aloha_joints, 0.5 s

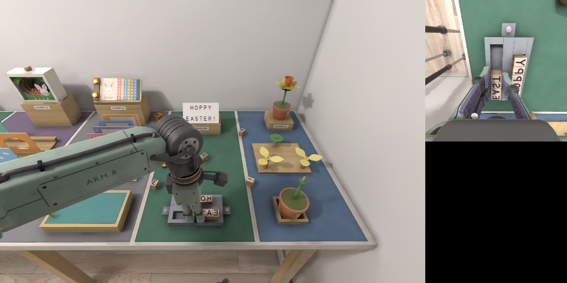R joints -96 108 77 141 -114 -81 -143, 500 89 40, 0 -7 -100, 99 13 0, 21. Torso joints 597. Base. Camera 239 11 512, 75 10 -66, 13 -99 0
[-1.671, 1.884, 1.347, 2.462, -1.982, -1.412, -2.501, 0.18, 0.597, 0.000, 0.000, 0.000]

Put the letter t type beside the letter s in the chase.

[-1.677, 1.883, 1.325, 2.456, -2.005, -1.422, -2.494, 0.30, 0.597, 0.000, 0.000, 0.000]
